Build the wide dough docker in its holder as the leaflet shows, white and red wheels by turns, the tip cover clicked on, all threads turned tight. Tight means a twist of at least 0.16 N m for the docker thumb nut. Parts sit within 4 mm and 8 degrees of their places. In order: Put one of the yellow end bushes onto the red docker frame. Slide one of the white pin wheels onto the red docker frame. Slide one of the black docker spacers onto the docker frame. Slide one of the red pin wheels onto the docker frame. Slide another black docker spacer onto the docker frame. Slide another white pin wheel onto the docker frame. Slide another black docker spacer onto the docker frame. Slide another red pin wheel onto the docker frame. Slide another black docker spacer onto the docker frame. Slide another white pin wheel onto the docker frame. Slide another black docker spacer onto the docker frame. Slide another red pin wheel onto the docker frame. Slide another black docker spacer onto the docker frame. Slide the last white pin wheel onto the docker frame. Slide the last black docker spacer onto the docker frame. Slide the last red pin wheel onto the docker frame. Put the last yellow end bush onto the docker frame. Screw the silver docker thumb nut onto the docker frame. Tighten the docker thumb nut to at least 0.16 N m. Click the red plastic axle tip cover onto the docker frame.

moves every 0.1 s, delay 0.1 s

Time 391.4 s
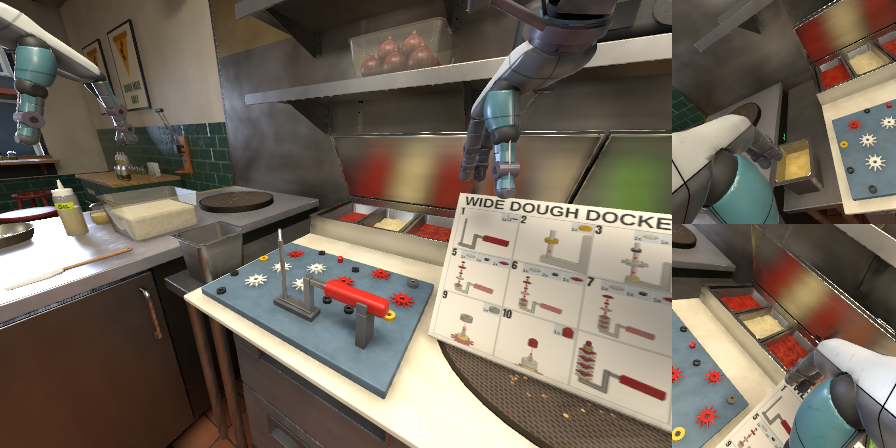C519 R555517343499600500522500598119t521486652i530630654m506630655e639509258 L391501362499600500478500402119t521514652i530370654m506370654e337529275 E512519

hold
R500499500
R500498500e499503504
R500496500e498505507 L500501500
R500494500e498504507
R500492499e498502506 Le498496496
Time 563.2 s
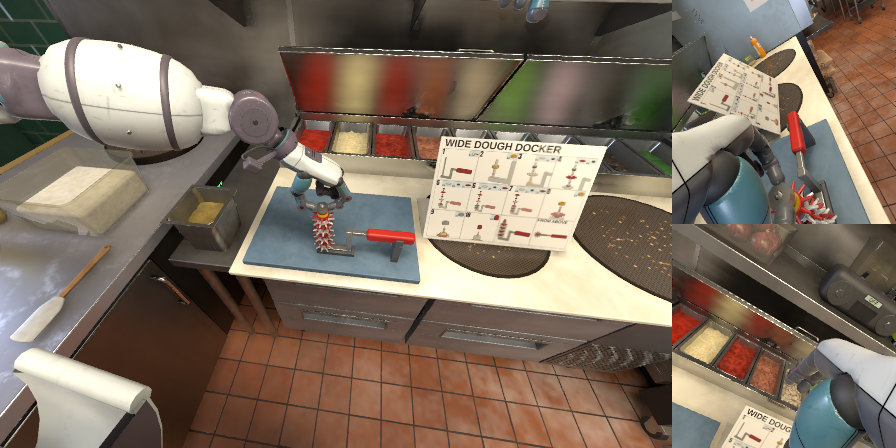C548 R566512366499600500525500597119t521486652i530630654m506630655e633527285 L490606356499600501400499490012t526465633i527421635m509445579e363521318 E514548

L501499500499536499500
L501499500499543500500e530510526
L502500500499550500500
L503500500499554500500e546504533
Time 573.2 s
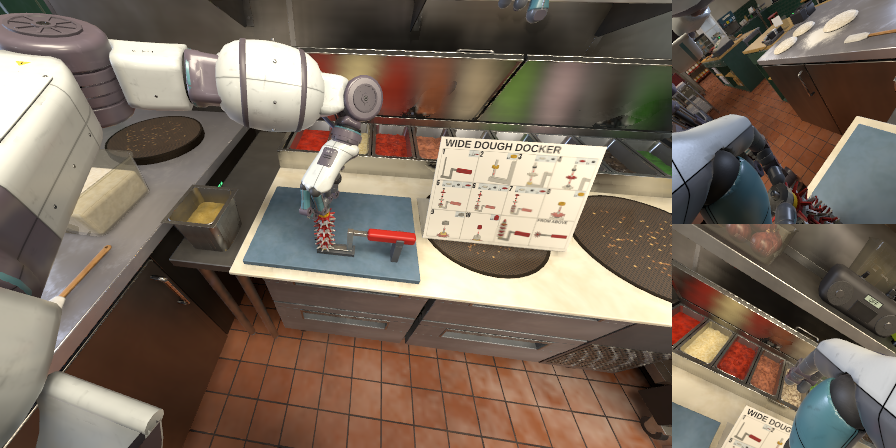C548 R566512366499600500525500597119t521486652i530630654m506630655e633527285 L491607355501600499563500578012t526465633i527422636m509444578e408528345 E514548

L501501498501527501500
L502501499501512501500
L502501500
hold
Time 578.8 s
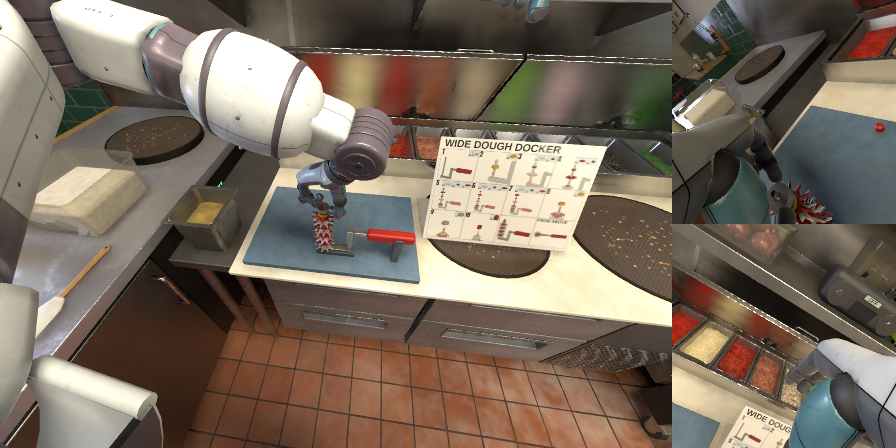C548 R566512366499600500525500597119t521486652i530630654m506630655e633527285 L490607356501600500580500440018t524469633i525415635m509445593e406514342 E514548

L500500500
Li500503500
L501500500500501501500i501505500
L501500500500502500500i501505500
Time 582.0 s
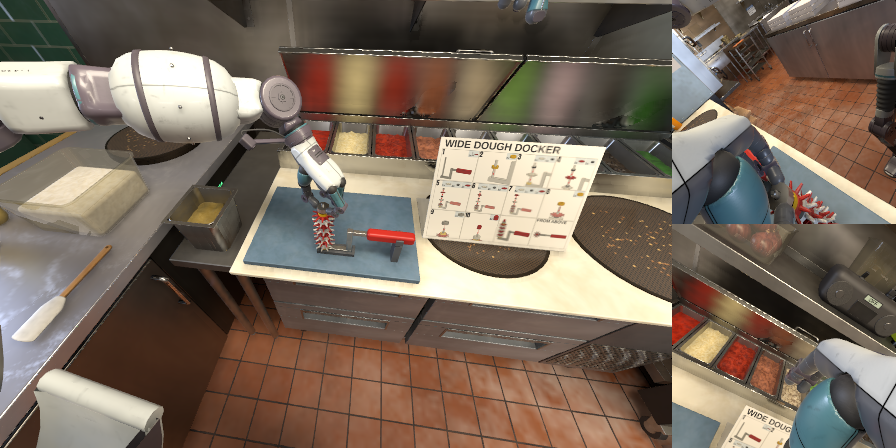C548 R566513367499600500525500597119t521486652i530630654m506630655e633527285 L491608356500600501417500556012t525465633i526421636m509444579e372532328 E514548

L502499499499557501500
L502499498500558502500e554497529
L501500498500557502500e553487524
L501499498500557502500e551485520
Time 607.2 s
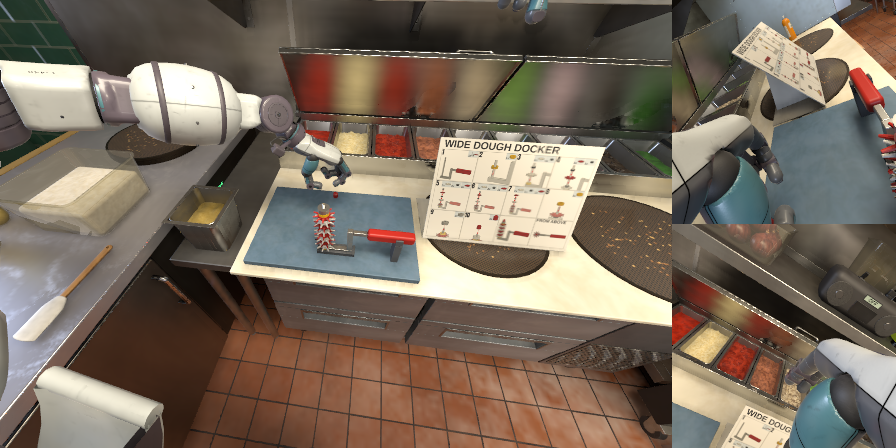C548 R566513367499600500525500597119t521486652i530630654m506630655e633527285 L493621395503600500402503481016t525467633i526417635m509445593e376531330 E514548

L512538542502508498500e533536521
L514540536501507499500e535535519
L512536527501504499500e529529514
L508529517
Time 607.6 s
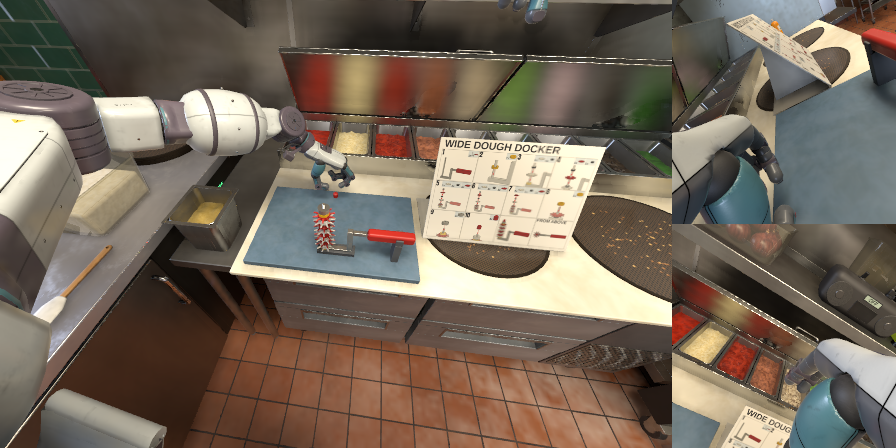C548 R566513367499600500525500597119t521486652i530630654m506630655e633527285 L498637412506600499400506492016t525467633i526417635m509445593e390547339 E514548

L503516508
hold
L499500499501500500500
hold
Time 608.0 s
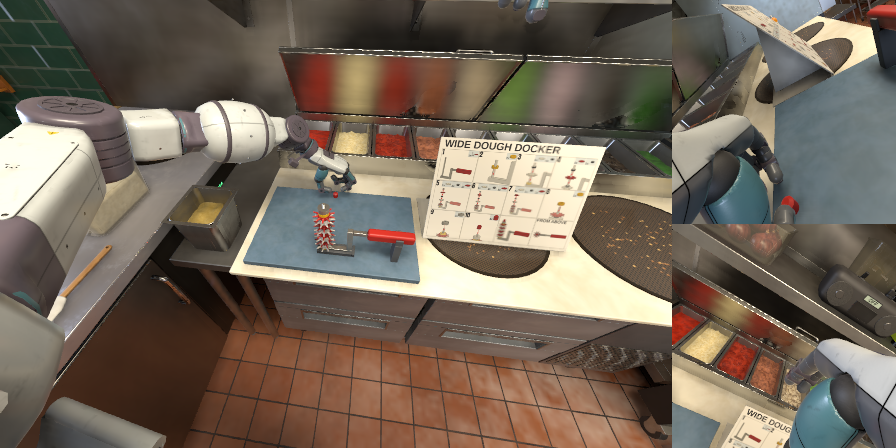C548 R566512367499600500525500597119t521486652i530630654m506630655e633527285 L499643415506600500400506492016t525467633i526417635m509445593e395553341 E514548

hold
hold
hold
L500500501
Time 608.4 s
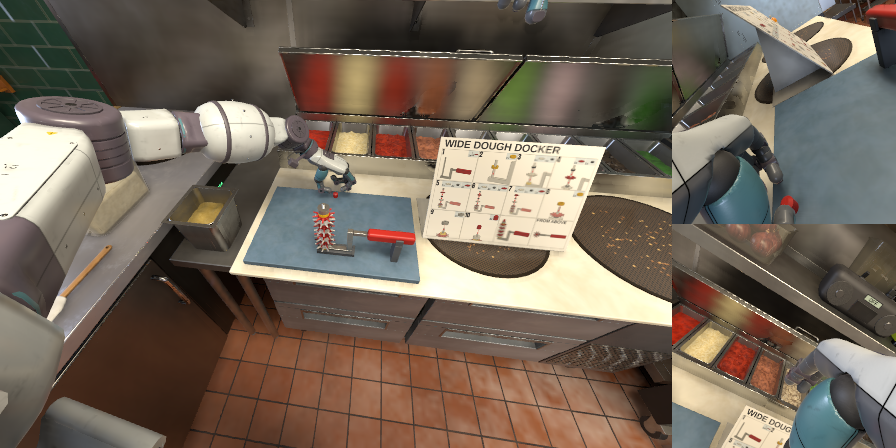C548 R566513367499600500525500597119t521486652i530630654m506630655e633527285 L499643415506600500400506492016t525467633i526417635m509445593e395553341 E514548

hold
hold
hold
L501511501t500498500i500502500
L500520501t499495500i500505500
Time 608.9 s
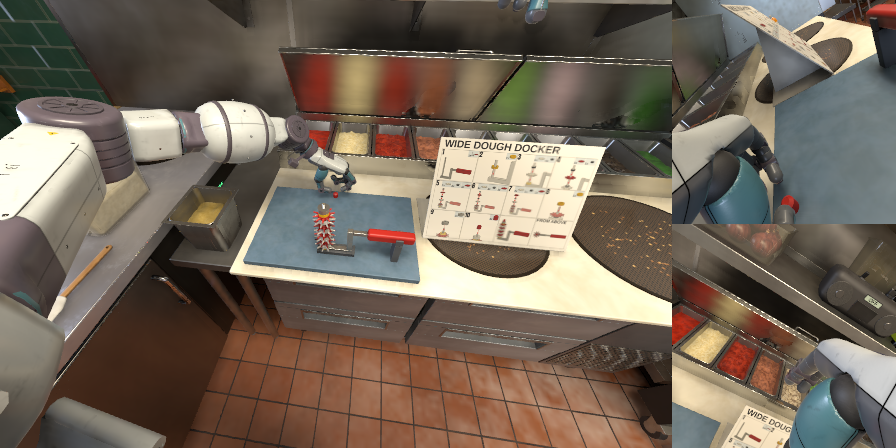C548 R566513367499600500525500597119t521486652i530630654m506630655e633527285 L499643415506600500400506492016t525467633i526417635m509445593e395553341 E514548

L500517500
Lt500497500i501505500
Li501505500
L500501499t500499500i500505500
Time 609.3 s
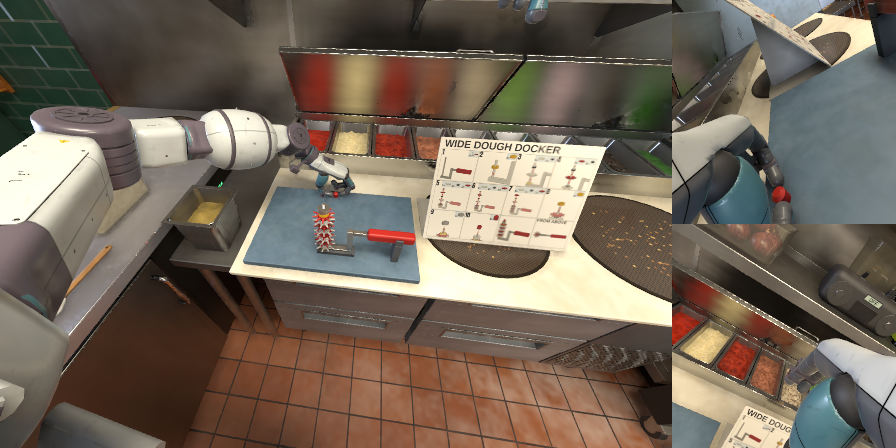C548 R566513367499600500525500597119t521486652i530630654m506630655e633527285 L499648415506600500400506492009t524463633i526422635m509445593e396556341 E514548

Lt500498500i500505500
Lt500497500i500500501
Lt500498499i500502499m500500499
Lt501495497i501506497m500501496
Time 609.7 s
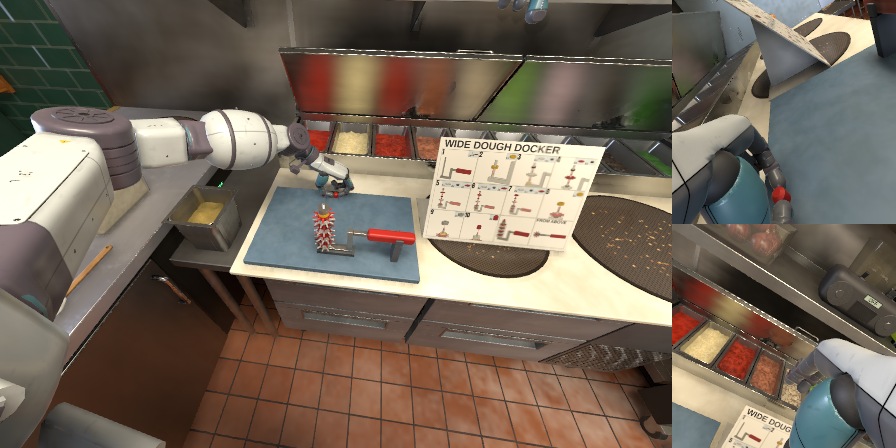C548 R566513367499600500525500597119t521486652i530630654m506630655e633527285 L499648415506600501400506492005t524462634i527426636m509445593e396557342 E514548

Lt501492496i502509495
L500497499m500500496
L499486494t501491497i502509496m500500496e493487498
L498473487m500500496e486478495
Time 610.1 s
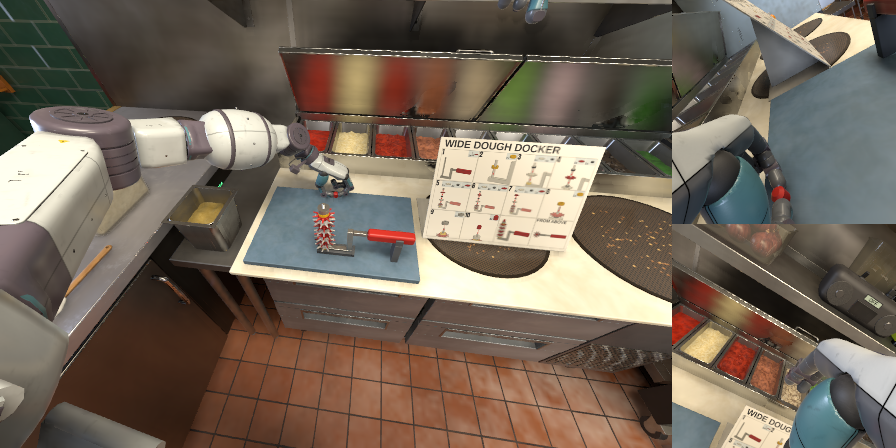C548 R566513367499600500525500597119t521486652i530630654m506630655e633527285 L499648415506600500400506492003t524460632i527428635m509446588e396556341 E514548

L496465474m500500496e476473490
L494464462m500500496e469472485
L492465456500501500500e466473482
L493464456m500500496e468473481
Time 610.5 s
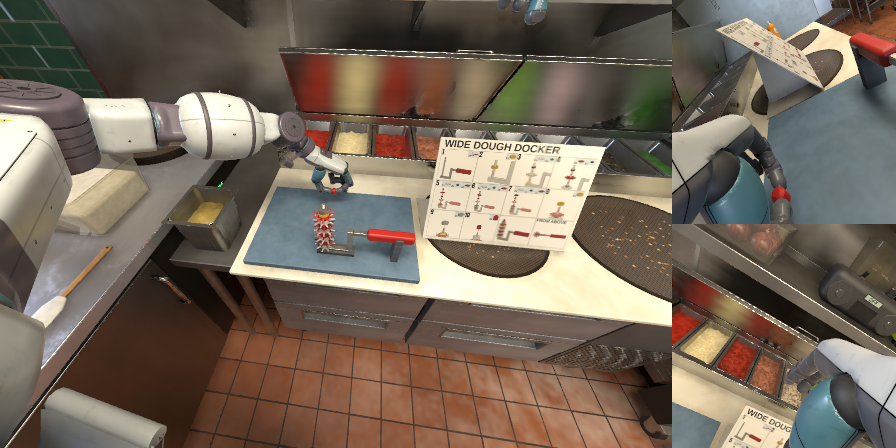C548 R566513367499600500525500597119t521486652i530630654m506630655e633527285 L497634403506600501400506492003t524460633i528428635m509446583e387546338 E514548

L493465455500500500500e469475479
L494465456500500499500e471477478
L493465456m500498499e472479477
L493466455500501500500e474482477
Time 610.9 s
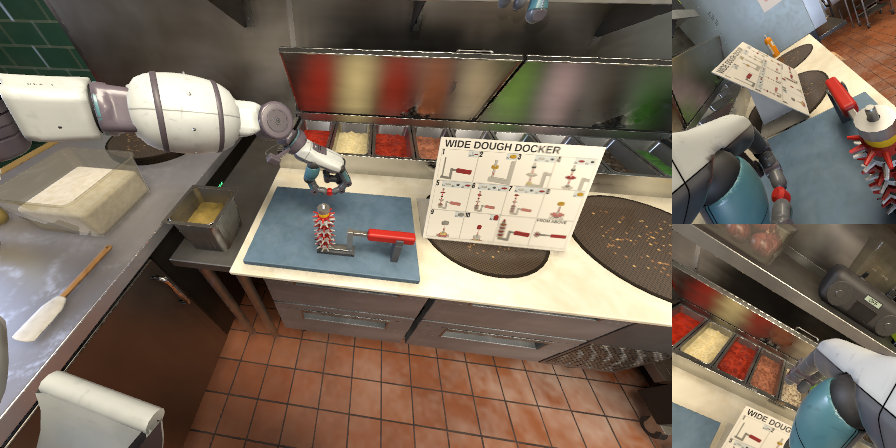C548 R566513367499600500525500597119t521486652i530630654m506630655e633527285 L494619384507600503401508492003t524460633i528428635m509446579e373535329 E514548

L493466455e474483476
L493467456e477485477
L493474462
L495481472
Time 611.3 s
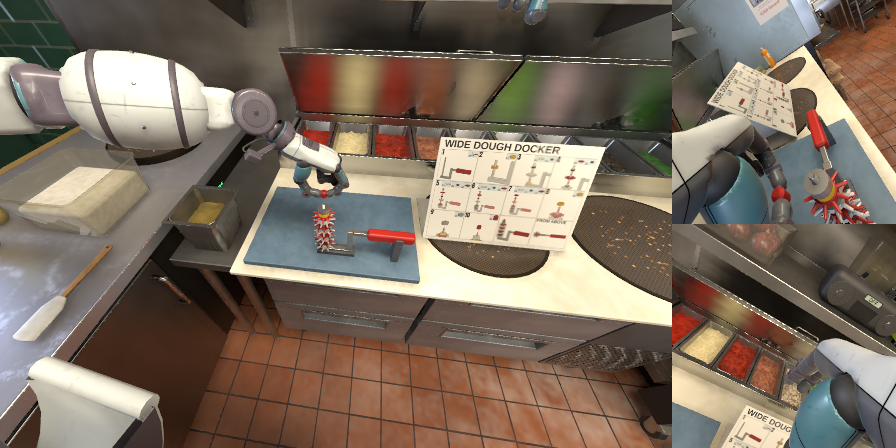C548 R566513367499600500525500597119t521486652i530630654m506630655e633527285 L491605366508600504401508493004t524460633i528428635m509444579e362527319 E514548

L498490485
hold
hold
L500500501
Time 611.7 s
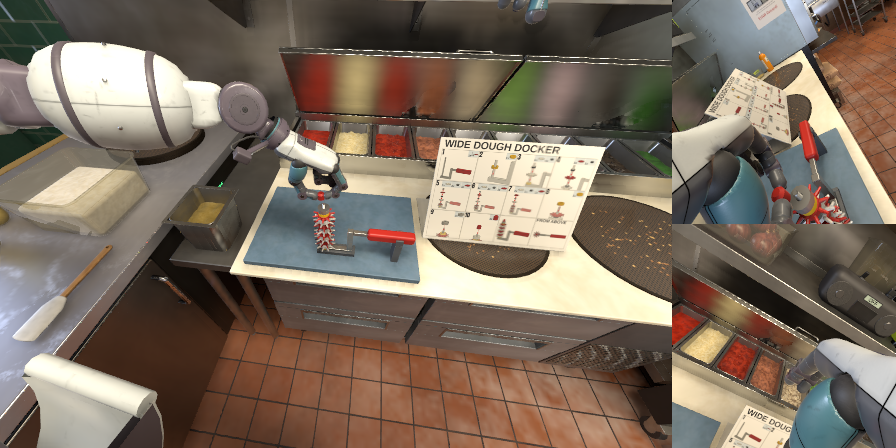C548 R566513367499600500525500597119t521486652i530630654m506630655e633527286 L490601360507600503401508493004t524460633i528428635m509444579e359526315 E514548

hold
L500500497
L500500495
L500501494
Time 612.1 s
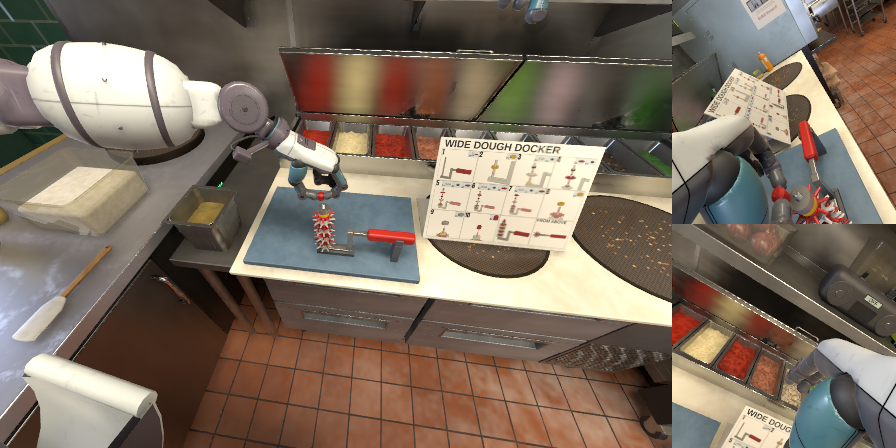C548 R566513367499600500525500597119t521486652i530630654m506630655e633527285 L490601359507600503401507493004t524460633i528428635m509444579e358526315 E514548

L500500495
L500500495
L500500495
L501502497
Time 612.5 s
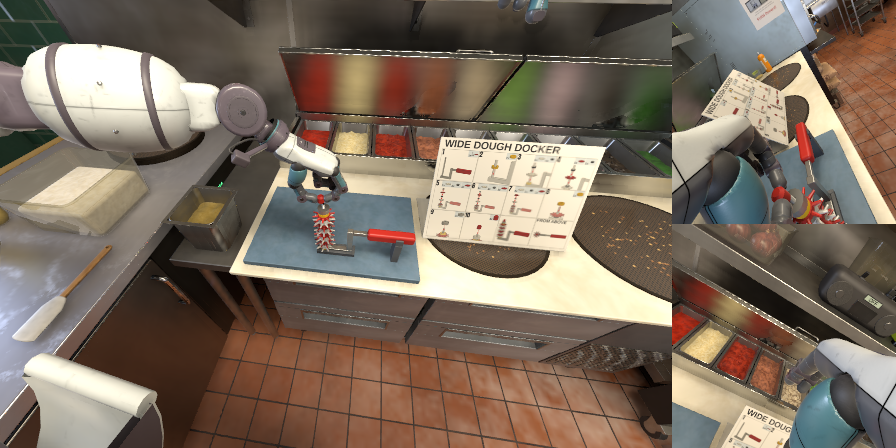C548 R566513367499600500525500597119t521486652i530630654m506630655e633527285 L490601357507600503401508493004t524460633i528428635m509444579e358526314 E514548

L503504500
L503505502t503491497
L502505502
L500504501
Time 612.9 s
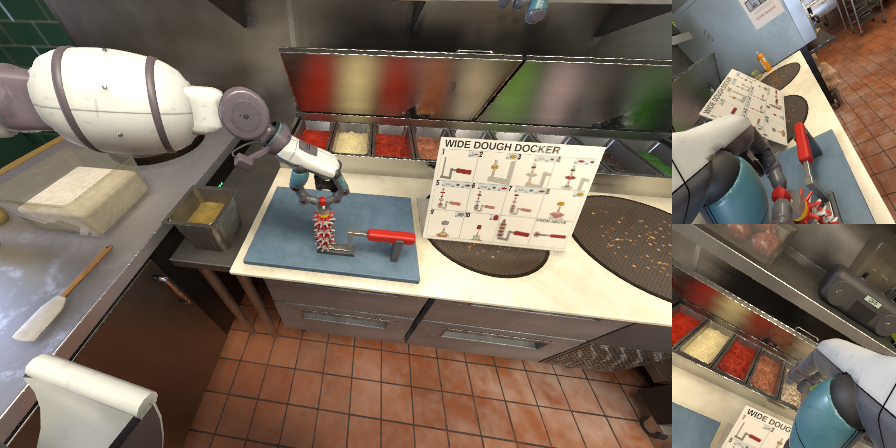C548 R566513367499600500525500597119t521486652i530630654m506630655e633527285 L491603357507600503401507493004t525460633i528428635m509444579e358527315 E514548

L499504500
L499505499e500498500
L499506500
L500505501
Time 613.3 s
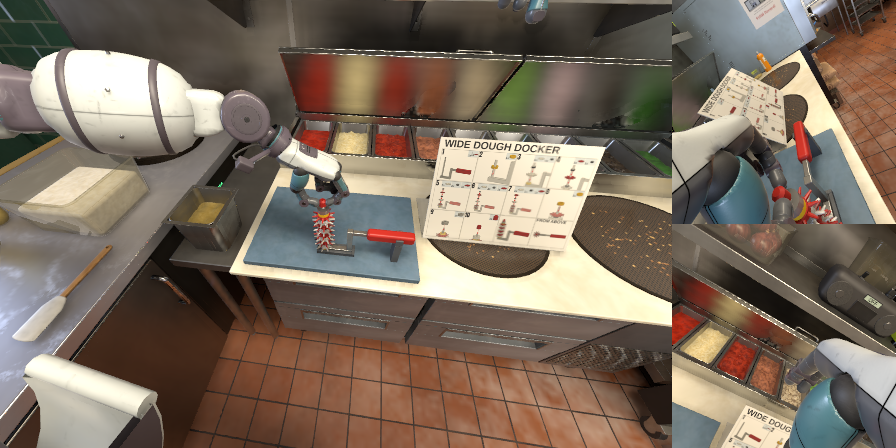C548 R566513367499600500525500597119t521486652i530630654m506630655e633527286 L491604357507600503401508493004t525460633i528428635m509444579e358527315 E514548

hold
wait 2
L499503500
L499504500t502487494i502513493
L499505500t502485493i502515492
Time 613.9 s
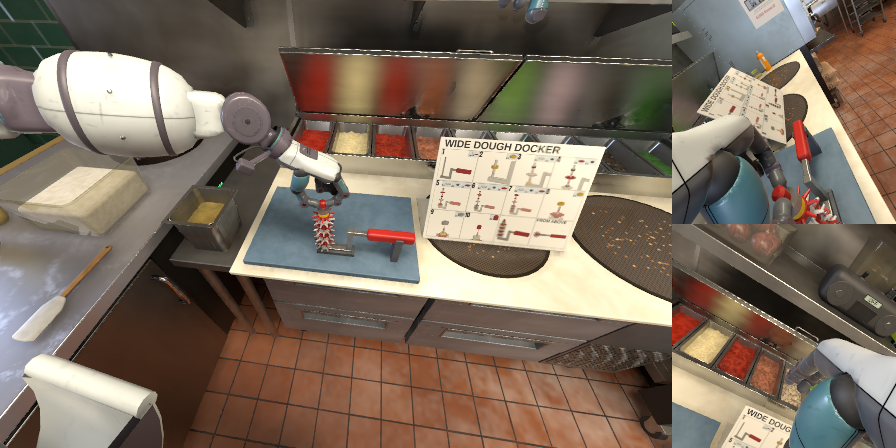C548 R566512367499600500525500597119t521486652i530630654m506630655e633527286 L491605357507600503401508493004t525460633i528428635m509444579e359527315 E514548

L499507500t502484493
L499508500
hold
L499508501
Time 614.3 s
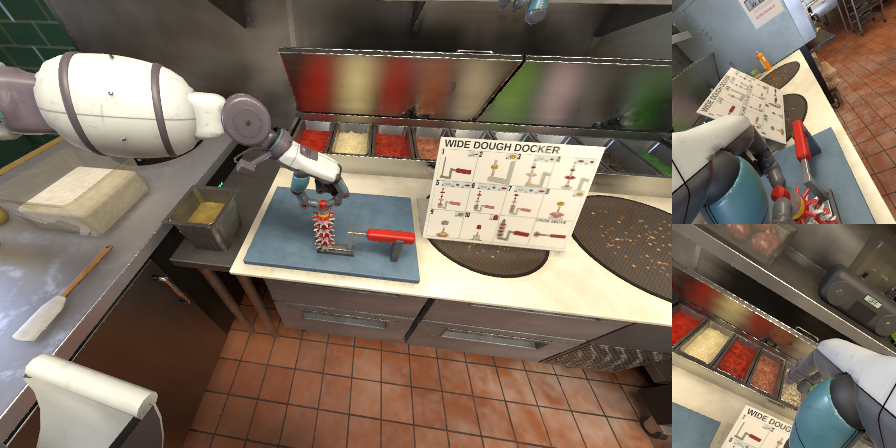C548 R566513367499600500525500597119t521486652i530630654m506630655e633527286 L491605357508600503401508493004t525460632i527427635m509444579e359527316 E514548

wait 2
L499504500
L499501500
L499499501
L499498501
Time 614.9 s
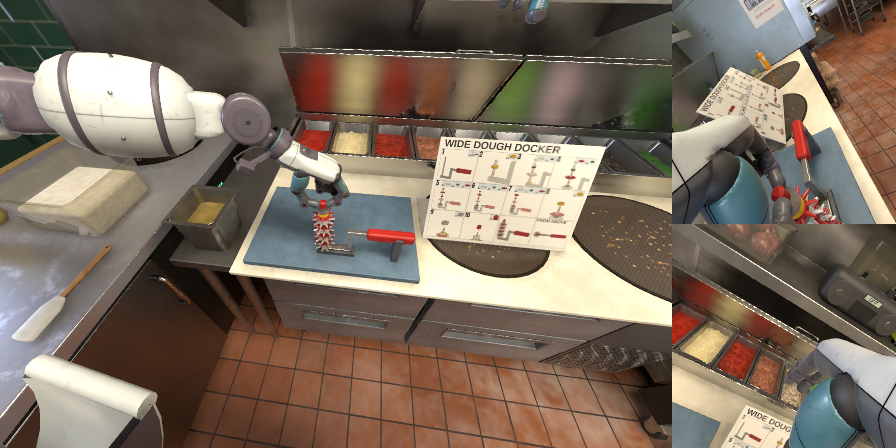C548 R566513366499600500525500597119t521486652i530630654m506630655e633527285 L491605357507600503401507493004t525460633i527427635m509444579e359527315 E514548

L499498500
hold
hold
hold
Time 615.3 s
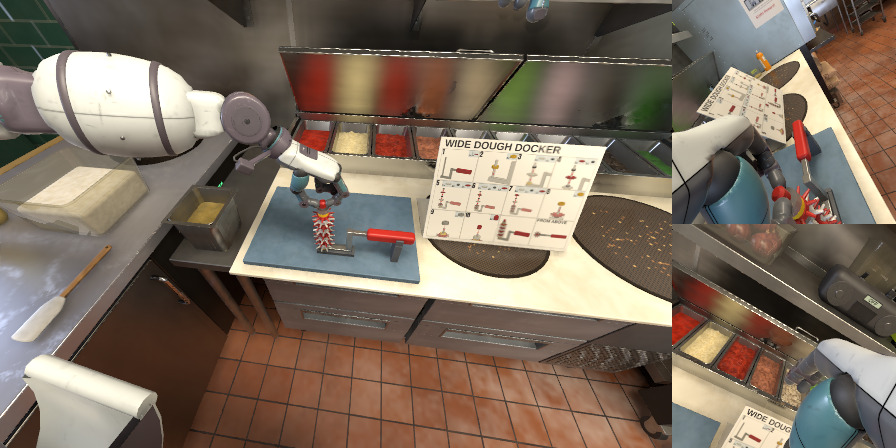C548 R566512366499600500525500597119t521486652i530630654m506630655e633527285 L491604357507600503401507493004t525460633i527427635m509444579e359527315 E514548

hold
L500500500t500492496i501508496
L500501500t500499500i500501500
Lt500501500i500499500
hold
Lt500501500i500499500
L500500500
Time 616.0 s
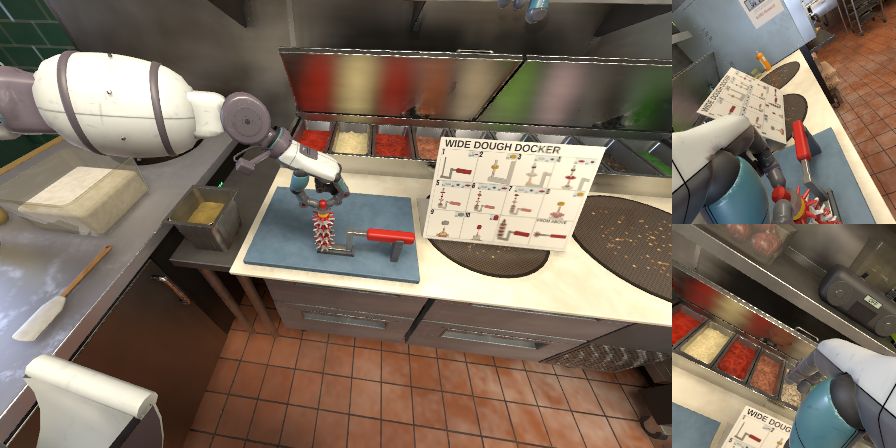C548 R566512367499600500525500597119t521486652i530630654m506630655e633527285 L491605357507600503401508493006t525461633i527426636m509444579e359527315 E514548

L500490500t500505500i499495499m500500501
L499478499t500509500i498489499m500501506e498492496
L499469495t500511500i499487499m500500507e496488493
L498466488t500508501i499491500m500500507e495489491
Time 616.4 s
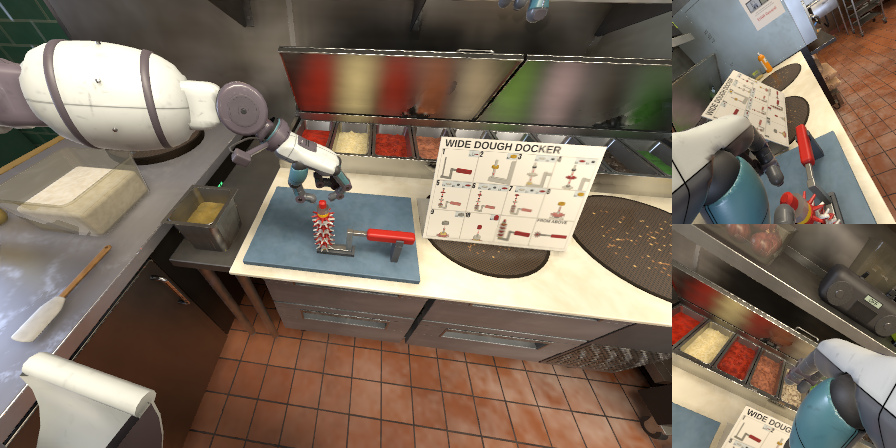C548 R566512366499600500525500597119t521486652i530630654m506630655e633527285 L491598356507600503401508493017t525468633i526417635m509445583e358525314 E514548

L498468480t500503500m500500507e491492488
L497474475m500501506e490494487
L497478477t500499499
L497483482m500501502
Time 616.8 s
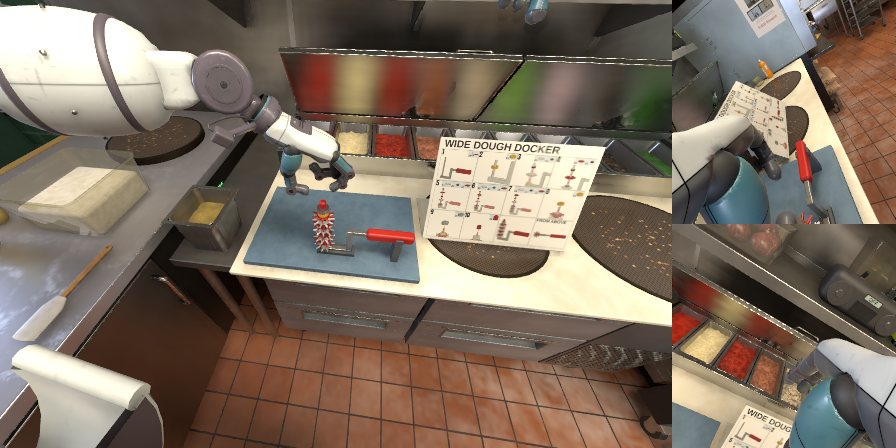C548 R566513367499600500525500597119t521486652i530630654m506630655e633527285 L490586348508600503401508493025t525473633i525411635m509445591e354522310 E514548

L498492490
hold
hold
hold
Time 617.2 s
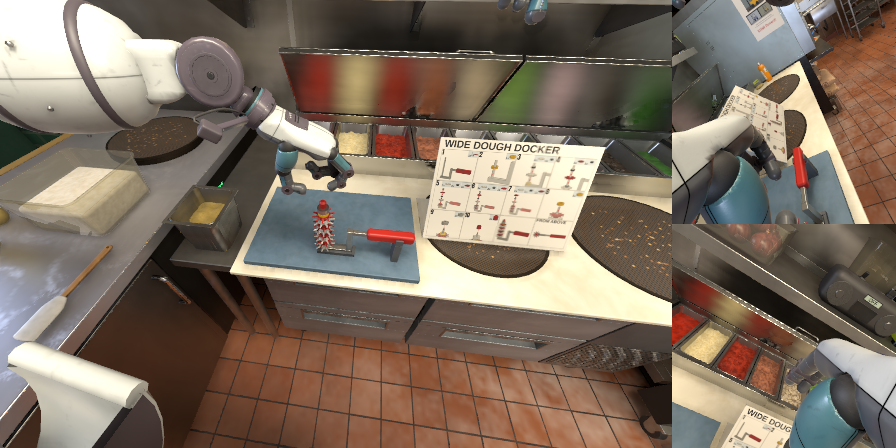C548 R566513367499600500525500597119t521486652i530630654m506630655e633527285 L489583345508600503401508493024t525472633i525411635m509446593e352522307 E514548

L500500500
hold
hold
hold
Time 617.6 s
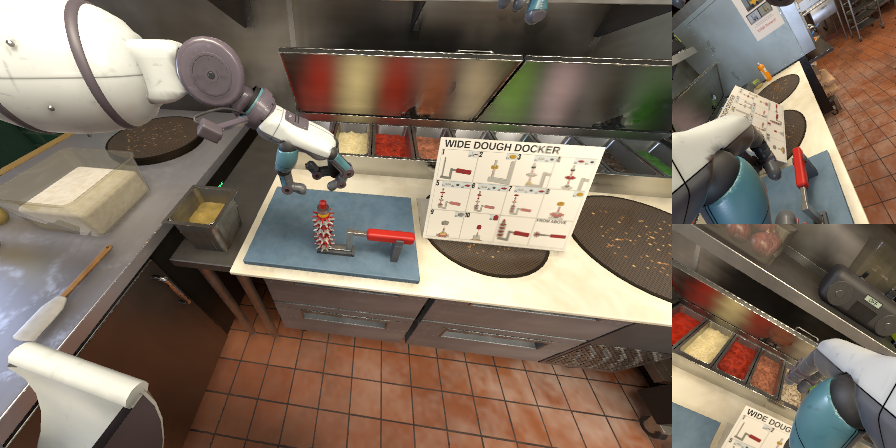C548 R566513367499600500525500597119t521486652i530630654m506630655e633527285 L489583345507600503401508493024t525472633i525411635m509446593e352522307 E514548

hold
hold
hold
hold
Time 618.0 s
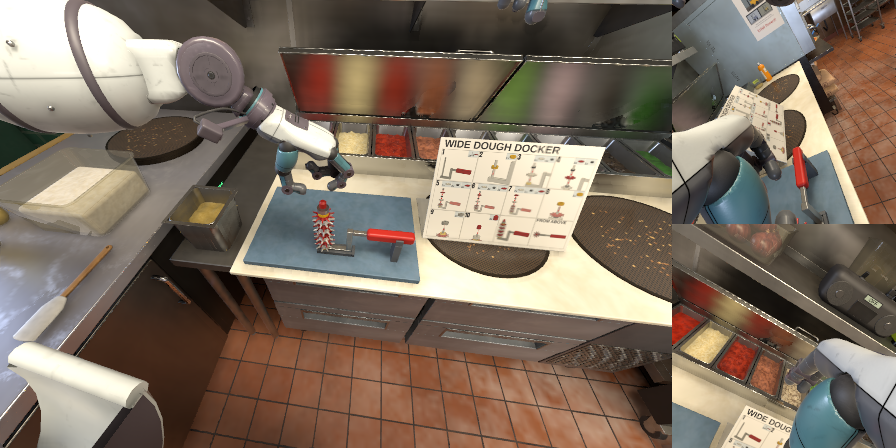C548 R566513367499600500525500597119t521486652i530630654m506630655e633527285 L489583345507600503401508493024t525472633i525411635m509446593e352522307 E514548

hold
hold
hold
hold
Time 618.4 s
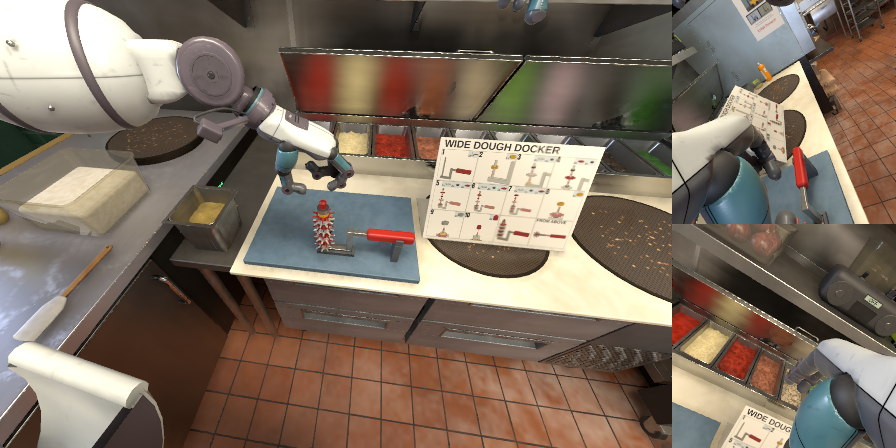C548 R566513367499600500525500597119t521486652i530630654m506630655e633527285 L489583345507600503401508493024t525472633i525411635m509446593e352522307 E514548

done
